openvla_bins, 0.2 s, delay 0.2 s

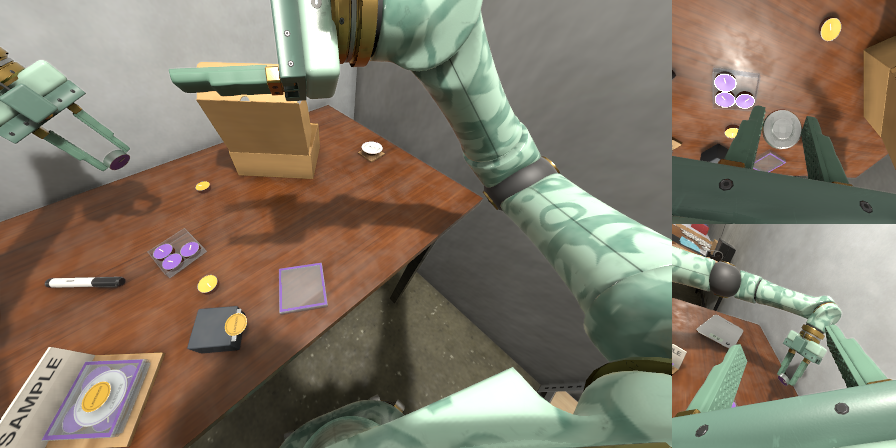R -123 -161 178, -99 12 -10, -10 -98 -15, 76. L -393 -121 388, 35 52 78, 59 -77 25, 36. Base. Camera 425, 0 -61 -79

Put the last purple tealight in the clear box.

118 134 137 154 121 121 176 147 127 111 113 142 108 79 128 128 128
